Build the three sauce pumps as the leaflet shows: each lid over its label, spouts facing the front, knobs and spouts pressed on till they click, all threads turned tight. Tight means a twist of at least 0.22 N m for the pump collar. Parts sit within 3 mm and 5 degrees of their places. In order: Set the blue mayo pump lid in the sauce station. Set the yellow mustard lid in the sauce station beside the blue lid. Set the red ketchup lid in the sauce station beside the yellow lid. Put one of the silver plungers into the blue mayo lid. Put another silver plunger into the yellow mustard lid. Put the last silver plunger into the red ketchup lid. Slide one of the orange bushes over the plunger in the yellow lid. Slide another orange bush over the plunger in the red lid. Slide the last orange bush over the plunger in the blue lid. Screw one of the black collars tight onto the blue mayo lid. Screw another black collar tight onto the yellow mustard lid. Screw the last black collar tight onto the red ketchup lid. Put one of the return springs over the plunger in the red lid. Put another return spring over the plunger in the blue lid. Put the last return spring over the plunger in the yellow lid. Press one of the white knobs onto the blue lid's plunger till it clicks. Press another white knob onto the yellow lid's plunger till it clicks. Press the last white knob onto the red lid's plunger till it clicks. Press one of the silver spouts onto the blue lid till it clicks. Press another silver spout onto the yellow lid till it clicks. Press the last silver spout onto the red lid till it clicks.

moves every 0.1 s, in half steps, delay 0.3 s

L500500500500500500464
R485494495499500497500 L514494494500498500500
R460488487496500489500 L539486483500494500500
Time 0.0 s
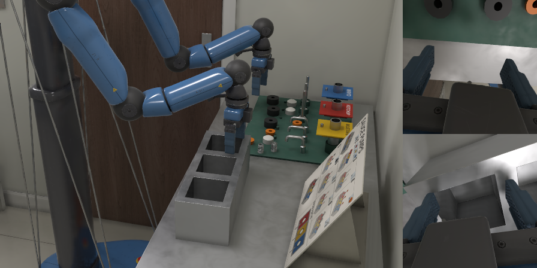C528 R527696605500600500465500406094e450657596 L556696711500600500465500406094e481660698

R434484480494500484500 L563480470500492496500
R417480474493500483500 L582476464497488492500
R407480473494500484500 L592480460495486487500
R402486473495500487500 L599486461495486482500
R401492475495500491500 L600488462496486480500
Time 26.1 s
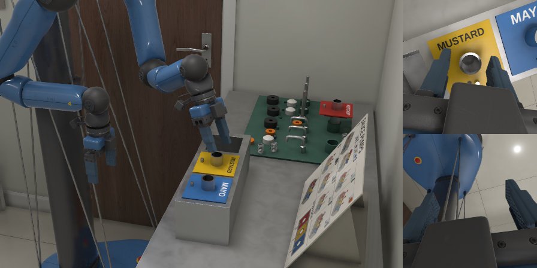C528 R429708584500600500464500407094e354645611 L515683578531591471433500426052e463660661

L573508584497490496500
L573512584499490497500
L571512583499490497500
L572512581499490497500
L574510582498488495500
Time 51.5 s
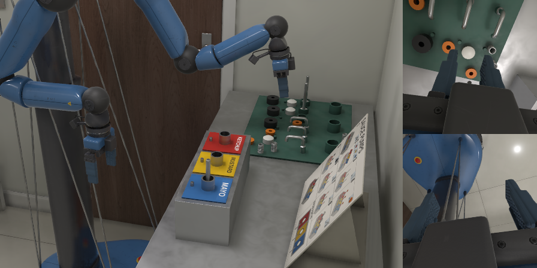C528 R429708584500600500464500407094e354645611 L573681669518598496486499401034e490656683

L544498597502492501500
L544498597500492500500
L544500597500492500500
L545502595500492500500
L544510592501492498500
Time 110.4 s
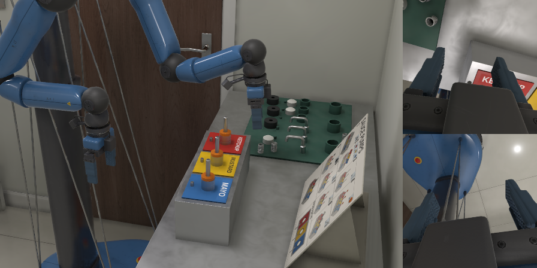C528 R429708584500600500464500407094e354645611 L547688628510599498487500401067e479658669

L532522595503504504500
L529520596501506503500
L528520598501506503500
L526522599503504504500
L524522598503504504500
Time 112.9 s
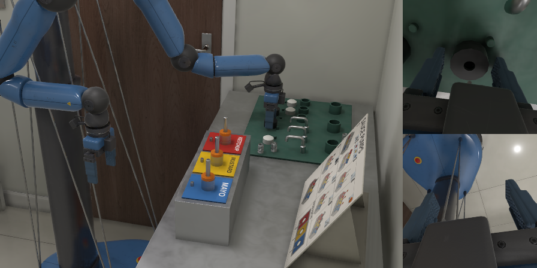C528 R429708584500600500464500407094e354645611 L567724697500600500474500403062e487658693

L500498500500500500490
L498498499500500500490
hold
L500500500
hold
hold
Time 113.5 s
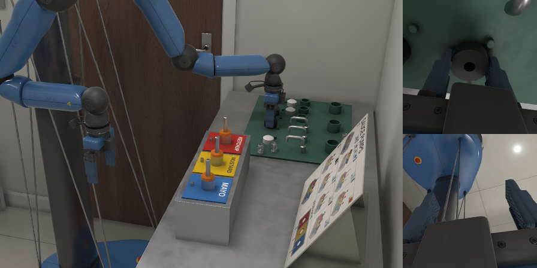C528 R429708584500600500464500407094e354645611 L567724697500600500474500403048e487658693

hold
L500484500
L499466497
L496450480
L492440456499498502500
L489442430499496502500
L485450411499496502500
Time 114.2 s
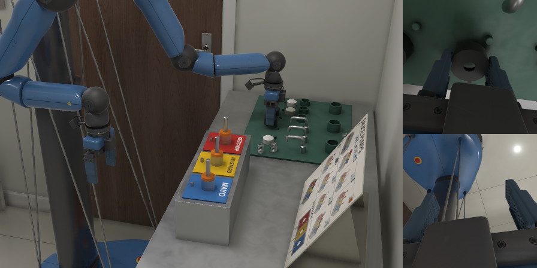C528 R429708584500600500464500407094e354645611 L567720696500600500474500403048e487658693

L483458401501496503500
L480464397499496502500
L480468397500494500500
L478470398500494500500
L476470398498496499500
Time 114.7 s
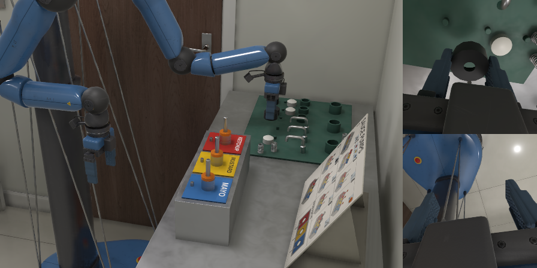C528 R429708584500600500464500407094e354645611 L563706677499600501477500403048e485659687

L474470397498496499500
L473472398498494499500
L471472399498494499500
L468472400498494499500
L466474399498494499500
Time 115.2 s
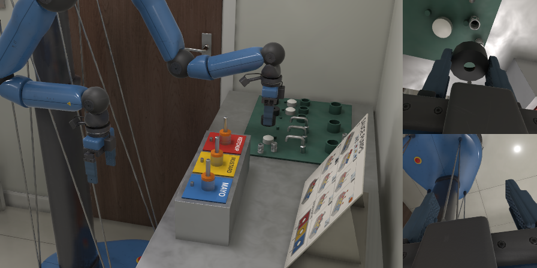C528 R429708584500600500464500407094e354645611 L557698648500600501482501402048e485658677

L465474401500494500500
L463474402501494498500
L463474402499496497500
L461476401498496499500
L461474401498494499500
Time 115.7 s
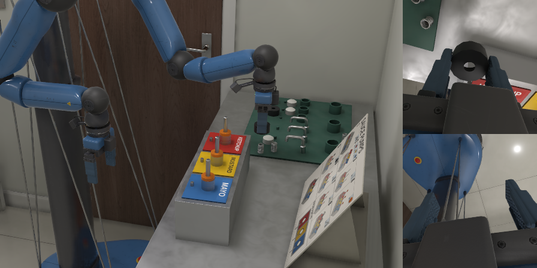C528 R429708584500600500464500407094e354645611 L549691623501600500488500401048e485654665

L458472402498494499500
L455470405498494499500
L453468409500494500500
L449462411499496502500
L449458413499496502500
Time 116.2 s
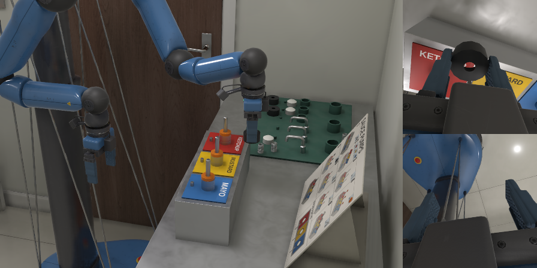C528 R429708584500600500464500407094e354645611 L537683593503600500493501400048e485648650

L444456418499494502500
L441454419499494502500
L441454420499494502500
L439458424499496502500
L442476432499496502500
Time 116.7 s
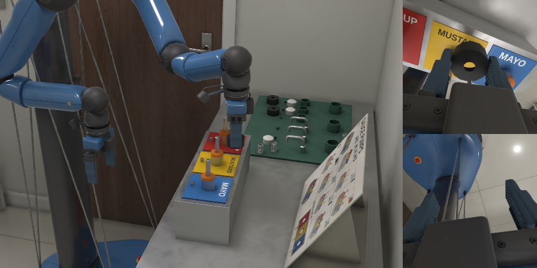C528 R429708584500600500464500407094e354645611 L523673569502600501499501400048e482637634

L452496444499496502500
L472520466
L488534488
L498528499
hold
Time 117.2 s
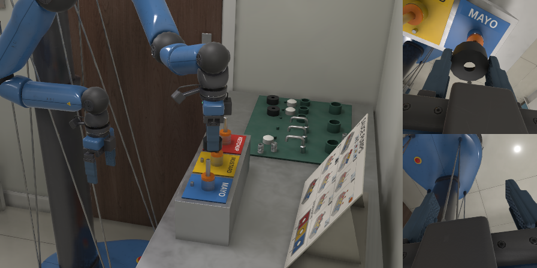C528 R429708584500600500464500407094e354645611 L507665549500600501503501400048e477624621

hold
hold
L498508499499500502500
L500518500
L502526501
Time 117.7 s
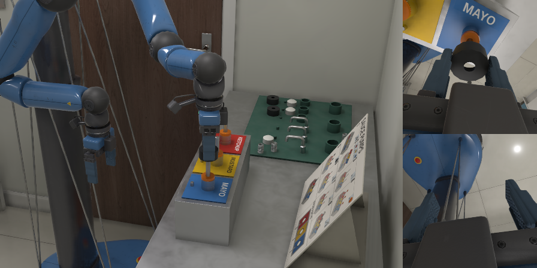C528 R429708584500600500464500407094e354645611 L506670547500600500504500400048e476625620

L500530500498498499500
L500542500
L500552500500500500500
L500550500
L500540500
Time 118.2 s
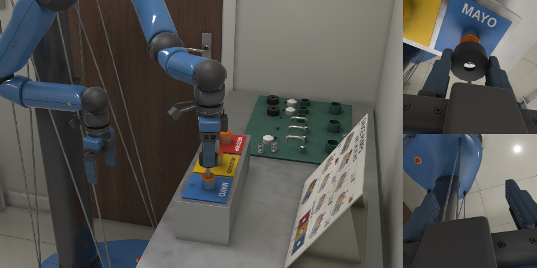C528 R429708584500600500464500407094e354645611 L506676547500600500504500400048e476626621

L500522500
L499506502
hold
hold
L500500500498546499500
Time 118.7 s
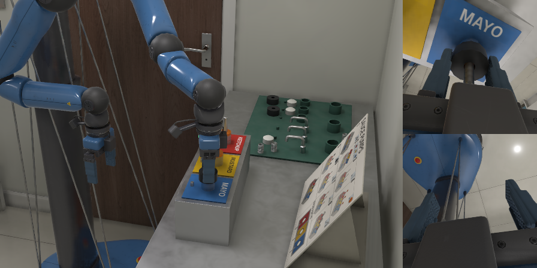C528 R429708584500600500464500407094e354645611 L506687547500600500504500400048e476626621

L500500500498592499500
L500500500498608499500
L500500500498608499500
L501500498500608500500
L501500498500608500500
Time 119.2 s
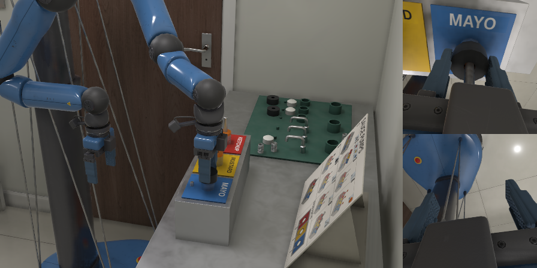C528 R429708584500600500464500407094e354645611 L506687547500600500461500408048e476627622

L500500500498608499500
L500500500498608499500
L500500500500608500500
L500500500500610500500
L498500499500610500500
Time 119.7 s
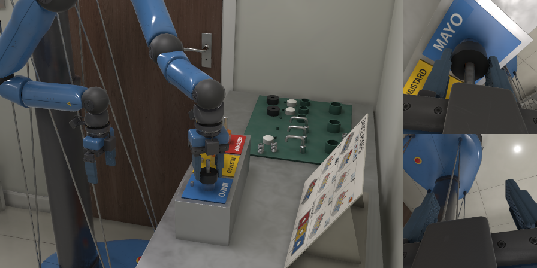C528 R429708584500600500464500407094e354645611 L506687547500600500401500487048e476627622

L498500499500608500500
L498500499500608500500
L500500500500608500500
L500500500500610500500
L500500500498610499500
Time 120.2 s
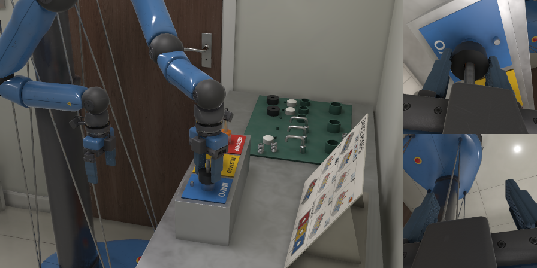C528 R429708584500600500464500407094e354645611 L506687547500600500438500579048e476627622

L500500500498608499500
L500500500499608497500
L500500500499608497500
L500500500498602499500
L500500500498564499500
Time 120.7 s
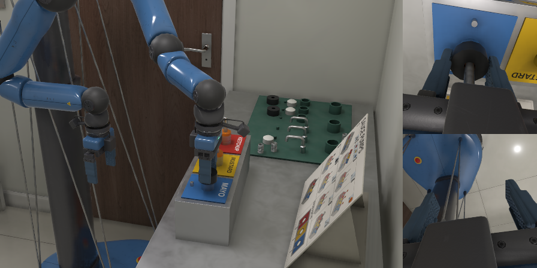C528 R429708584500600500464500407094e354645611 L506687547500600500527500596048e476627622

hold
hold
L500500500500500500500
hold
hold
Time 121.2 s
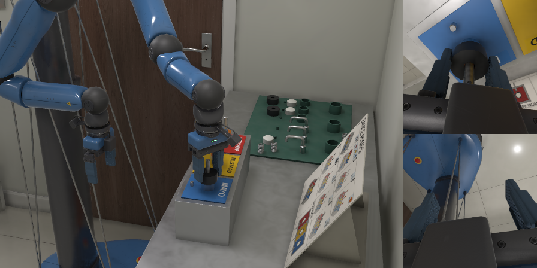C528 R429708584500600500464500407094e354645611 L506688547501600499582500557048e476627622

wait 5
L500502500500500500512
L500502500500492500500
L500502500500454500500
L500502500502414501500
L500502500502394501500
L500500500500390500500
L499500502500392500500
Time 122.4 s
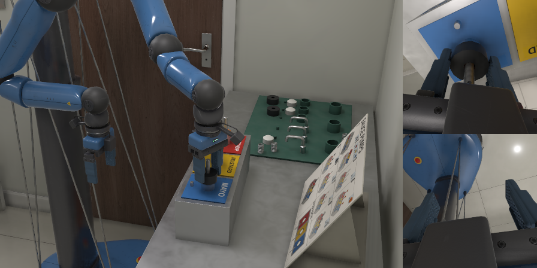C528 R429708584500600500464500407094e354645611 L506688547501600499567500575058e476627622

L499500502501392498500
L502500501501392498500
L500500500500392500500
L500500500500390500500
L500502500500390500500
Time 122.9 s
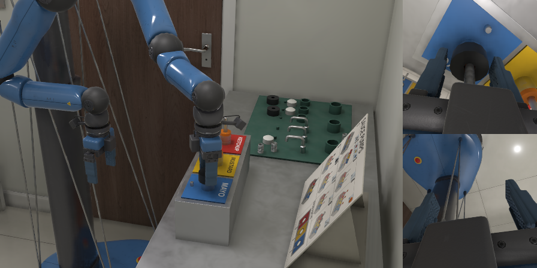C528 R429708584500600500464500407094e354645611 L506688547501600501470500595060e476626621

L499502502500392500500
L499500502500392500500
L500500500500390500500
L500500500502392501500
L500500500502392501500
